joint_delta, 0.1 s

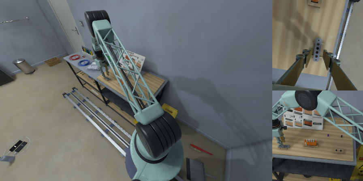R joints 22 63 71 0 46 -25, 924 -368 84, 0 0 -100, -5 100 0, 46. Torso joints 233. Base. Camera 27 148 860, 40 -52 -75, -80 -60 0

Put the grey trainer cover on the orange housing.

R501512497501491499500 B500500500
